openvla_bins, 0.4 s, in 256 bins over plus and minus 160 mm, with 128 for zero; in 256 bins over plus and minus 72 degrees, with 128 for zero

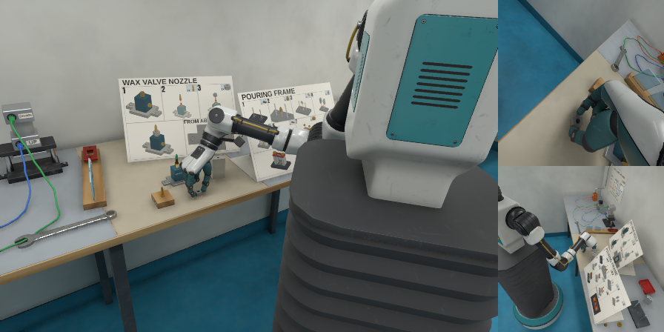R -156 75 1001, -5 88 47, -69 31 -65, 13, tips 16 27 124, 16 67 125, 6 44 66, -10 42 58, -22 41 53. Base. Camera 1382, 5 -88 -47

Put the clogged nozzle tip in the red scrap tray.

126 111 122 130 128 129 38 127 128 128 128 128 128 128 128 132 129 127 132 129 126 131 128 128 128
